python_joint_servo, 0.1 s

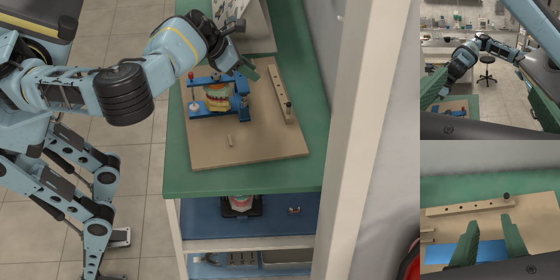R joints 136 36 -107 112 60 -63 -105, 598 -124 163, 67 11 -73, 18 -98 2, 30. L joints 87 38 -1 111 -47 82 -26, 371 193 449, -14 -99 -7, -97 15 -18, 110. Torso joints 407. Camera 514 -1193 990, -3 71 -70, 100 -3 -6
right.servo_j([2.372, 0.634, -1.871, 1.948, 1.048, -1.107, -1.832])
right.gripper.move(0.030)
left.servo_j([1.517, 0.657, -0.024, 1.940, -0.828, 1.434, -0.446])
left.gripper.move(0.110)
torso.move(0.407)

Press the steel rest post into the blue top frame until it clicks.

right.servo_j([2.309, 0.617, -1.878, 1.764, 1.110, -0.977, -2.032])
left.servo_j([1.516, 0.657, -0.023, 1.939, -0.828, 1.435, -0.447])
